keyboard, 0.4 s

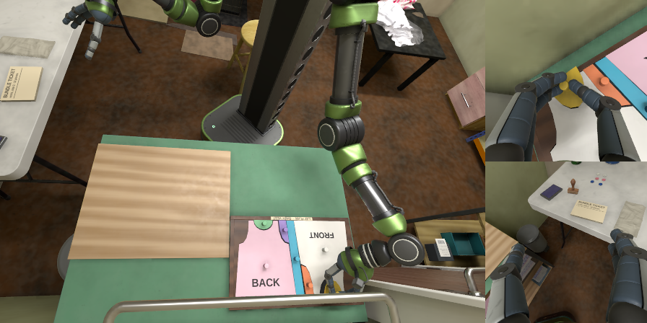R -417 553 608, -65 62 -44, -56 0 83, 126, tips 0 -75 146, 12 74 147, -12 74 147. L 385 696 -109, -19 69 -69, -81 29 51, 4, tips 0 12 145, 12 -8 146, -12 -11 147. Base. Camera 766, 14 91 38, 99 -15 0

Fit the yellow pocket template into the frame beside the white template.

L> f13 e1 x4 thumb 0 1 0 middle 0 1 -1
